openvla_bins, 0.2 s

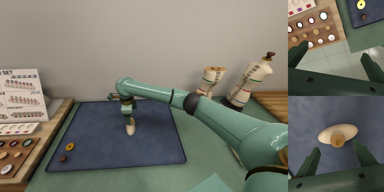R -82 116 594, -1 76 65, -4 -65 76, 68. L -533 78 308, 0 75 66, 88 31 -36, 110. Base. Camera 579, 0 -75 -66

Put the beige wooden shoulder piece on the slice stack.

128 128 128 128 128 128 157 128 128 128 128 128 128 255 128 128 128
